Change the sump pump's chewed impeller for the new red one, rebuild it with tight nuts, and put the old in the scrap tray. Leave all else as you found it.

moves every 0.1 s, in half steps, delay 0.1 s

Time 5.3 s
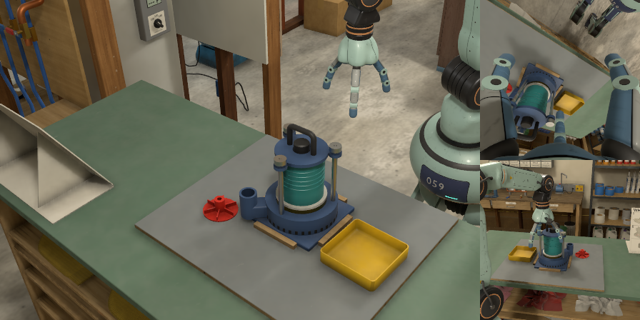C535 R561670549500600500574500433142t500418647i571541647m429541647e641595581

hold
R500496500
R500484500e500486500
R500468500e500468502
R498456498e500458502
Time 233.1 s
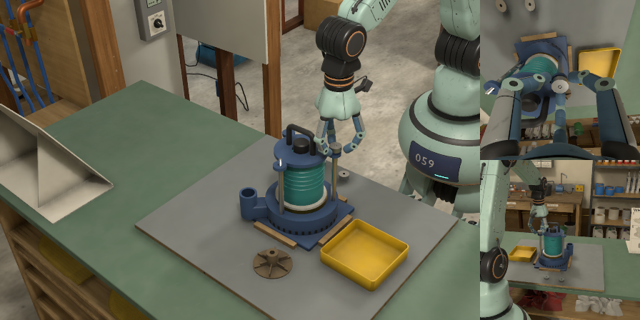C535 R544678508500600500526500403033t500475646i522511646m480513646e605576556

R500500498500400500500t500505501i496499501m503498501
R500502500500400500500t500509500
R500502500500406500500t500504500i496498500m504497500
R500500500500442500500t500505500i495497500m505497500
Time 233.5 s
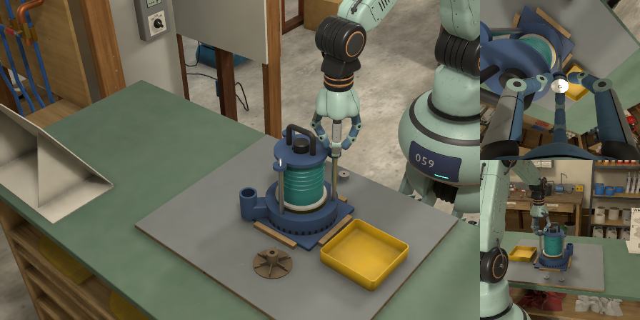C535 R544679508500600500584500446027t500480647i519511647m481511647e604576556

R500500498500480500500t500503499i496498498m503498498
Rt500512495i486492493m514492493
Rt500520489i477487484m524487484
Rt500526485i470483478m530483478
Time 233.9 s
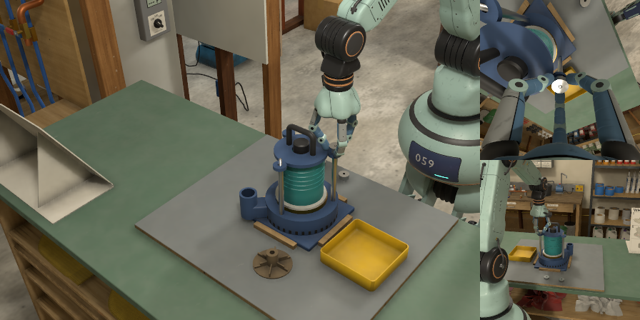C535 R544679508500600500592500461021t500481646i516509646m484509646e604576556

Ri471484479
Ri472484480m529484479
Rt500524486
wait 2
R500500498500526500500
R500500500500550500500
R500498500500560500500
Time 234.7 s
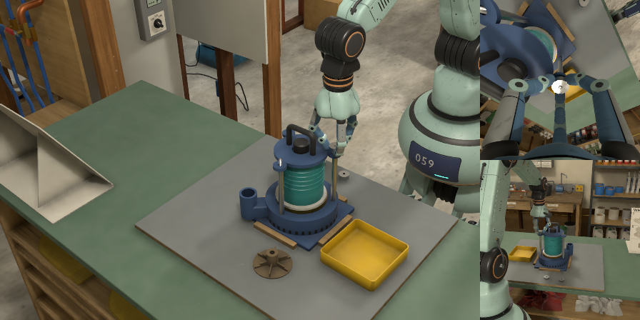C535 R544679508500600500587500450020t500483646i517507645m485510646e604576556

R500498500500560500500i470487480m526481480
R502498500500560500500i468490480m524478480
R502498500500560500500
R502498498500560500500i467494480m521475480
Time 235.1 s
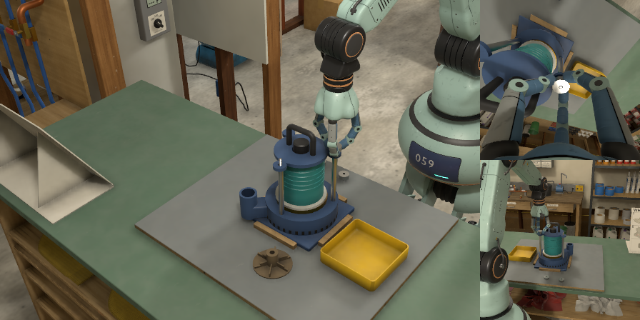C535 R544679508500600500556500417019t500483645i518503645m488514645e604576556

R502498498500560500500i466495480m521474480
R500498498498560500500i466497480m520473480
R500498498498556500500
R500500500500490500500i465499480m520471480
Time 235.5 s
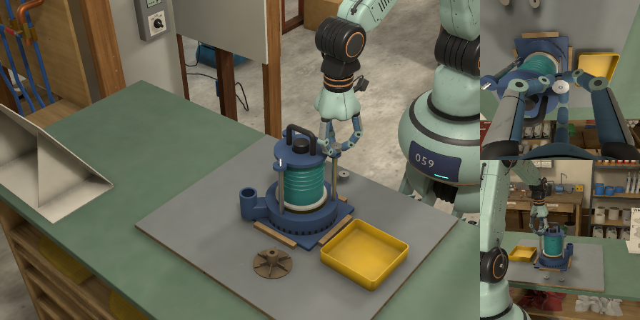C535 R544679508500600500521500402019t500483645i518502645m489514645e604576556

R500500498t501523487i465500480m519469479
hold
hold
Rt501523487i466499481m521470479
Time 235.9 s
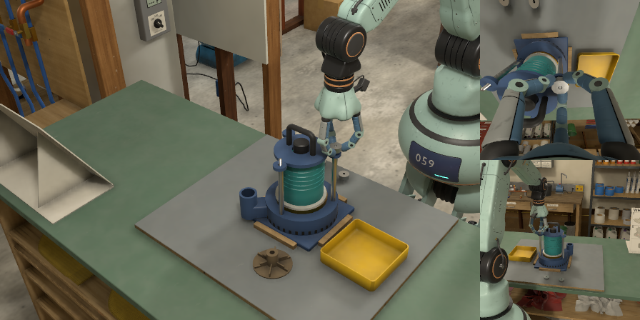C535 R544679508500600500526500403019t500483645i517504645m486513645e604576556

R498500498500500500500t501518491i473497486m519477484
R498500498500490500500t500506497i491499496m507492496
R498500498500480500500t500499500i501500500m499501500
R498500500500486500500t500497500i503502500m498502500
Rt500496500i504502500m496503500
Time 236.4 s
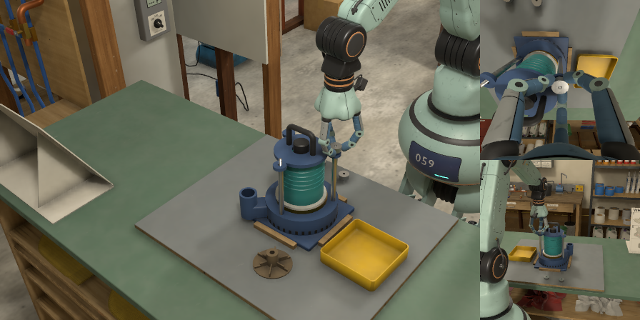C535 R544679508500600500533500406021t500482646i518504645m485513646e604576556

Rt500489500i508508500m490503500
Ri508510501m490501501
Rt500493501i505508501
hold
